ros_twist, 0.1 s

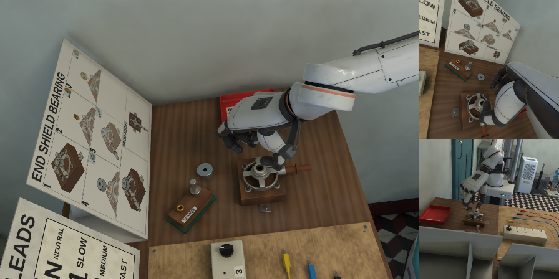R 795 3 89, 5 -1 -100, 88 -47 5, 24, tips 24 35 154, 24 99 156, 9 62 105, -14 57 93, -31 56 82. Base. Camera 736 563 835, 16 -63 -76, -99 -8 -14

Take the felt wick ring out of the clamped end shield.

twist: {linear: {x: -0.016, y: 0.010, z: -0.060}, angular: {x: 0.00, y: 0.00, z: 0.00}}
gripper: {position: 0.024}
thumb: {thumb_x: 0.000, thumb_y: 0.000, thumb_z: 0.000}
index: {index_x: 0.000, index_y: 0.000, index_z: 0.000}
middle: {middle_x: 0.000, middle_y: 0.000, middle_z: 0.000}
ring: {ring_x: 0.000, ring_y: 0.000, ring_z: 0.000}
little: {little_x: 0.002, little_y: -0.001, little_z: 0.022}
cmd_vel: {linear: {x: 0.000, y: 0.000}, angular: {z: 0.00}}
